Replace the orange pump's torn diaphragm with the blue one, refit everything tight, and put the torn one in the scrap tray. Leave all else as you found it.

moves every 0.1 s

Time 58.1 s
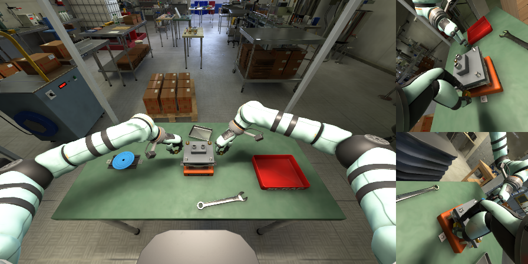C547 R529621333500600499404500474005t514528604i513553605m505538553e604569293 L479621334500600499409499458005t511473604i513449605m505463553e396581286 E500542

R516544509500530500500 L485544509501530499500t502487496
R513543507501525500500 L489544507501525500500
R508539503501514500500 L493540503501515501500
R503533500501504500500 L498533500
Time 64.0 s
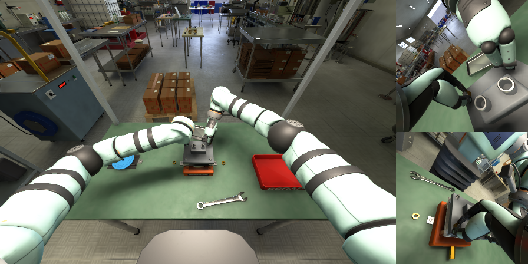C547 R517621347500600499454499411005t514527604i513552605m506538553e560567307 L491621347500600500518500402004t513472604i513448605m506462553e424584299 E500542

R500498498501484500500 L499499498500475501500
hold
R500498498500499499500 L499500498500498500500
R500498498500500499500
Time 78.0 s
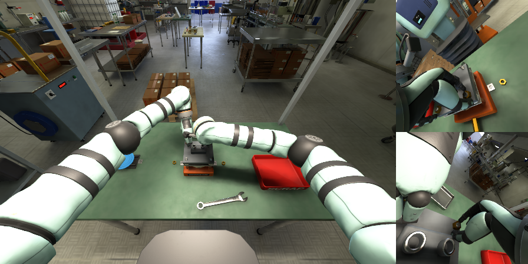C547 R517621346500600500542500591012t513522604i512557606m505536562e579578302 L491621347501600500470500595013t513479604i513443606m505463562e452568307 E500542

hold
hold
Rt500504501i500494500 Lt500495500i500506500
L500498497500499500500
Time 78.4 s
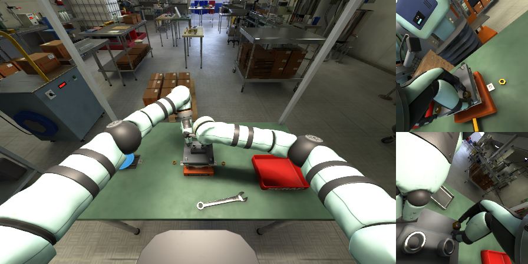C547 R517621346500600500542500591012t513522604i512556606m505536562e578578302 L491621347500600500471500596012t513478604i513444606m505463562e453568307 E500542

Rt500504500i501494499 Li500506500
Rt500502499 Lt499500500i500502499
Rt500506498i501491497m500500499 Lt500495499i501507498
R500499499500498500500t501511497i502486496m500500497 L499498498500498500500t501489497i502512496m500500497
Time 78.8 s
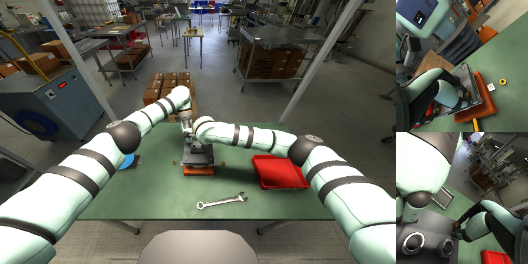C547 R517621346500600500542500591006t513526604i513553605m505536562e578578302 L491621347500600500470500595007t513475605i513448605m505463562e452568307 E500542

R499499499500488500500t502514495i503483494 L499498498500489500500t501484495i502516494
R499498498500476500500m500500497 L499498498500477500500i503515494
R499498498499463500500t501514495m500500497 L499498498500463500500i503516494m500500497
R499498499499453500500t500513496 L499498498500453500500t502485495
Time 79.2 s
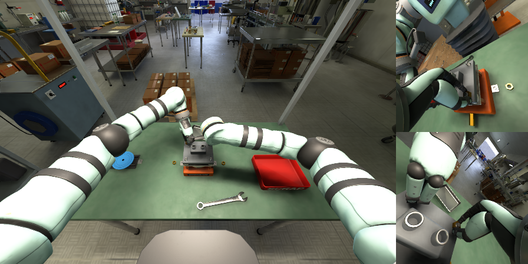C547 R517621347500600500508500600004t514528604i514552605m505536558e586578299 L491621347500600500439500579005t512474604i514450605m505463559e439572307 E500542

R499499499500449500500m500500497 L499498497500449500500m500500497
R499499498500449500500 L500498498500448500500t504485495
R499499498499450501500 L500498498500448499500m500500498
R498499498499452501500m500500498 L499498498501448499500e462500485
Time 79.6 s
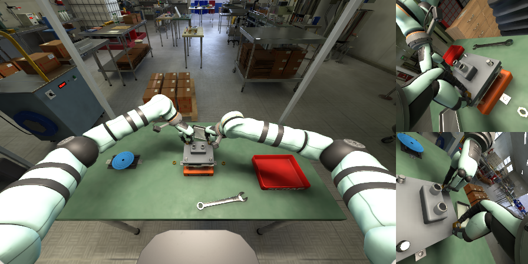C547 R517621347500600500436500577004t513528604i514552605m505536556e598574295 L491621347499600500401499513005t511474604i514450605m505463556e418577300 E500542

R499499497499453500500 L499498498501448499500t505484495i502514495m500500498
R499499496499453500500 L499498499500450499500
R499499496499452500500t503512496m500501499 L499498499500452499500
R500499496499449500500 L499498499500453500500t505486495i501516494m500499498e500503499
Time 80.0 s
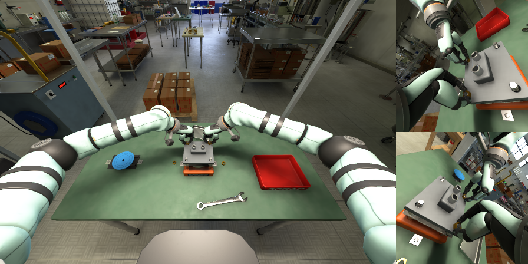C547 R517621347500600500401500516004t511528604i514552605m505537554e595573297 L491621347500600500420500441004t511473604i515449606m505463554e408574297 E500542

R500499497499447501500 L499498498500452500500
R500499497499446500500 L499499498501450501500
R500499497500447499500 L499499498501449501500
R501499497500448499500t504514496m500501499 L500498497501449501500
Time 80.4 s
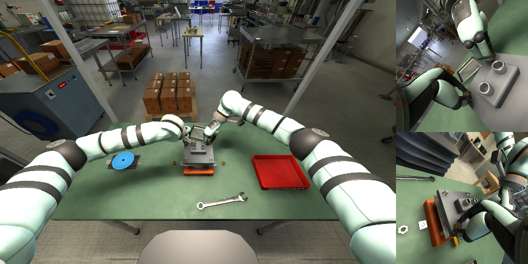C547 R516621347499600500420499440005t511527604i514551605m505537553e576572304 L491621347500600499482500402005t514473604i513449606m505462552e415578299 E500542

R501499497500451499500 L500499497500452501500
R501499498500458499500 L500499497500459501500
R502499497500475499500 L501498497501476501500
R502499497 L501499498501492501500
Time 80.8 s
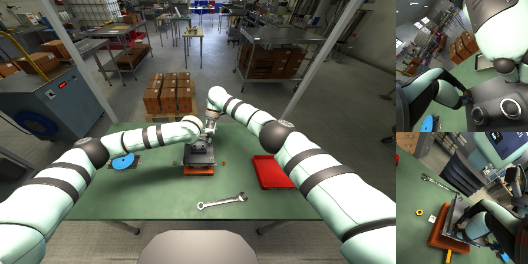C547 R517621347499600499467499406005t513526604i514551605m505538553e556568307 L491621347501600500538500408005t515473604i513449606m505462552e428579302 E500542

L501499498500498501500
hold
Lt500487496
Rt502511496i501489496 Lt500490497i502513496
R502499497500499499500t501504499i500496499 Lt500497499i501504499
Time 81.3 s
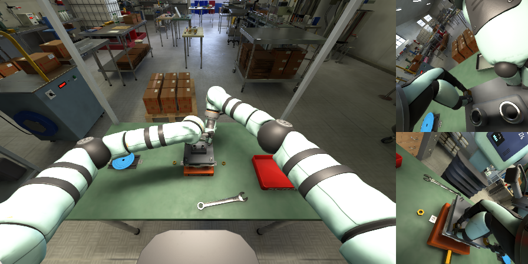C547 R517621347499600499467499405005t513526604i514551605m505538553e555567307 L491621347500600500540500408005t515473604i513448606m505462552e429579303 E500542

R502499497500501499500t500499500i500501500 L501499498500502501500t500501500i500499500
R501498498500512500500t500499500 L500498498500512501500i500499500
R501498498500525500500t500498500i500502500 L500497499499524500500t500502500i499499500
R501498497501538500500t500498500i500502500 L501497499499537500500t500502500i500499500
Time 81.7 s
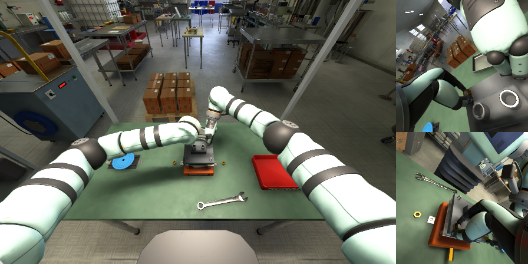C547 R517621347500600499450500413009t512524604i514553605m505538553e561569307 L491620347500600500522500402008t515474604i513446606m505462552e424579302 E500542

R500497497501547500500t500498500i500503500 L501497500500547500500t500504500i500497499
R500497498500551501500t501498500 L500497500500550499500
R500498498500553501500t501499500e550507485 L500497499500551499500t500501500
R500498498501554501500i500501500m500499504 L500498499500550499500t499500500m500501504
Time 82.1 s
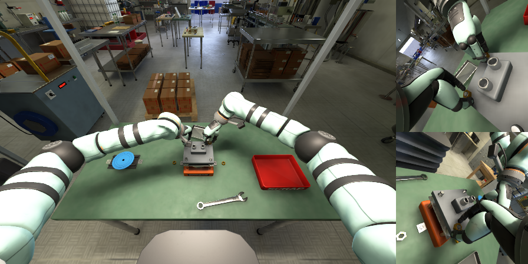C547 R516620346501600500404501471013t513522604i514555605m505538553e585573301 L491620347499600500450499414012t515478604i513443605m505462552e411577298 E500542

R500498499501553501500m500498506 L500499499500548499500t498500500m500501505
R500498500500551501500m500498506 L500498499500546499500m500500505
R500498500500549501500i499501500 L500498499499546499500m500502504
R500498500501546501500m500499503 L500498499499549499500t499501500m500502504
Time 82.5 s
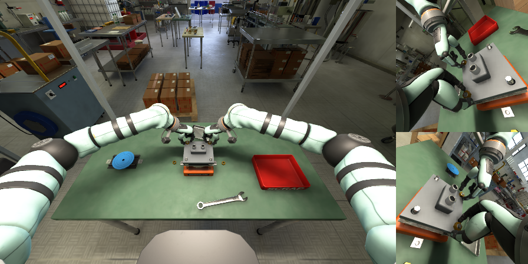C547 R517620347501600499412501547012t513522604i513556605m505536559e598570297 L491620347499600500405499468012t514477604i513442605m505463558e410574298 E500542

R500498501501545501500m500500502 L500499498500552499500i500501500m500501503
R501498500501547501500m500500502e491510502 L500499498500553499500
R501498499501549500500 L500498499500552500500m500499501
R500499499501551500500m500501501 L500499499501552500500m500499501
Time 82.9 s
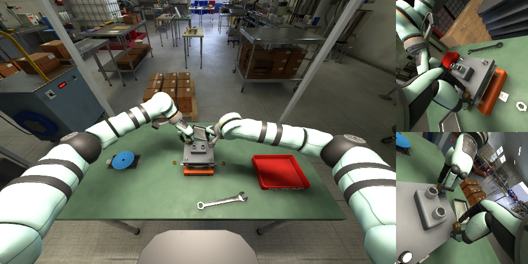C547 R517620347500600499464500593012t513522604i513557605m505536561e595572297 L491620347500600500411500546012t513478604i513443605m505464561e425574304 E500542

R500499499501552500500m500501501 L500499499501552500500m500499501
R500499499501549499500m500501501e463502513 L500499498500548501500m500499501
R500499498501542499500 L500500498501541501500
R499499498500524499500 L499499498501524501500m500500501
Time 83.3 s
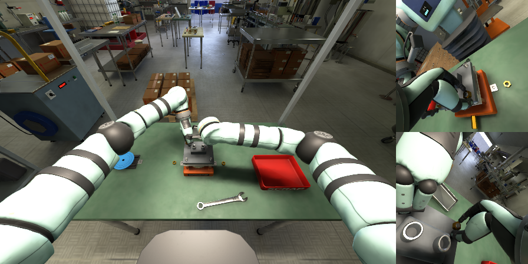C547 R517621347499600501535500594013t513522604i513557605m505536562e581574302 L491621347502600499463501593012t513478604i513443605m506463562e449568307 E500542

R499499498500508499500 L499498498501508502500
hold
hold
hold
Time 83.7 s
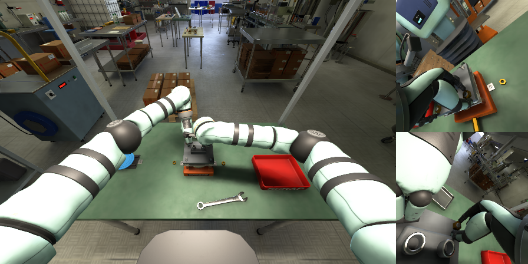C547 R517621347500600501542499591013t513522604i513557605m505537562e579574303 L491621347500600500470500595012t513478604i513443605m506464562e453567307 E500542

Rt500503500i500498500 Lt500498500i500502500
Rt500505500i500495500 L499499497t500496500i500505500
hold
Rt499504500i500495500 Lt500497500i501505500
Rt500501499i501497499 Lt500501500i500501500
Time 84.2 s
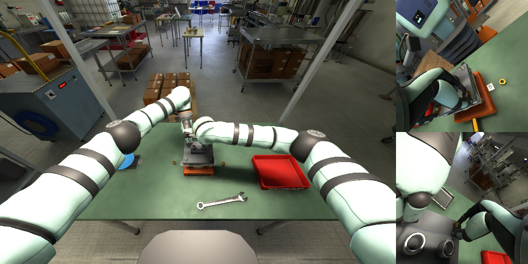C547 R517621347500600501542499591007t513526605i513554606m505537562e579574303 L491621347500600500470500595007t513475604i513447606m506464562e452568307 E500542

R500499499500498500500t500507498i501492498m500500499 L499498498500498500500t500495499i501506498m500500499
R500499499499488500500t501512496i502487495m500500497 L499498498500488500500t501489497i502512496m500500497
R500498499499476500500t501514496i502486495 L499498498500476500500t501486496i502515495
R500498499500463500500t501514496i502485495m500500497 L499498497500463500500i502514495m500500497
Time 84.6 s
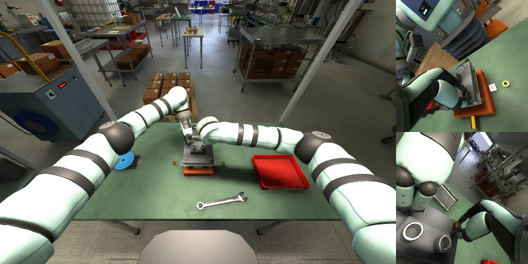C547 R517621347500600500524500597004t513527604i513552605m505537560e583574302 L491621347500600500453500588005t512474604i513449605m506463560e445570307 E500542

R500498499500453500500t501514495m500500497 L499497498500453500500t502486496i502514495m500500497
R499498499500449500500 L500498498500449499500
R499498499500449500500m500500497 L500498498500447499500m500500497e449509485
R499499499499451500500 L500498498500447499500
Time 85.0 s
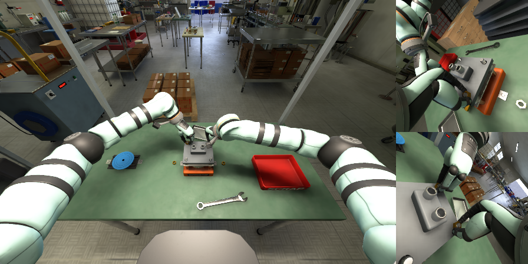C547 R517621347501600500451500587004t513528604i513552605m505537557e596572297 L491621347499600500405499532005t511474604i513450605m506463557e421575303 E500542

R499499498499453501500 L499498498500447499500
R499499497500454501500m500500498 L499498499500449499500t504485495m500500498
R499499496500454500500 L499498499500451499500
R499499496499452500500 L499498499501453500500
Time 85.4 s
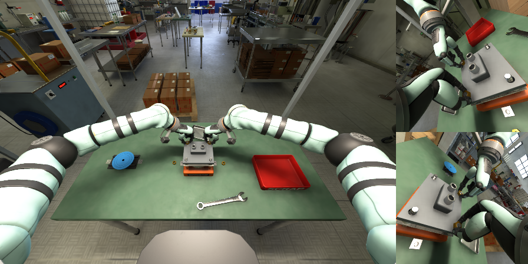C547 R517621347500600500406500535004t512528604i513552605m506537554e597570297 L491621347499600500410499456004t512473604i513449605m506463555e408572298 E500542

R499499497499449500500t502513496m500501498 L499498499501454500500t504487496m500499498e501503500
R499499497500447500500 L499498499500452500500
R500499497500446500500 L498498498500450500500
R500499497500446499500 L499498498501449500500
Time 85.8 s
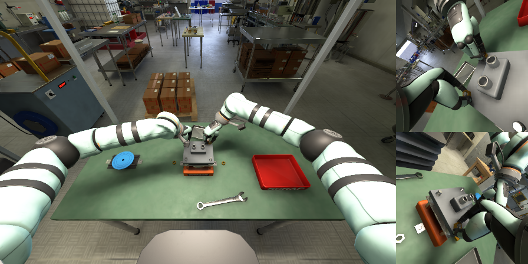C547 R517621347499600500409499458005t512528604i513552605m506538552e582572302 L491620347500600499463499407005t514473604i513448605m506462553e412574299 E500542

R500499497500446499500 L499498497501449501500
R501499497500450499500 L500499497501452501500
R501499497500458498500 L500499497501458501500
R501499497501475498500 L500498497501475501500
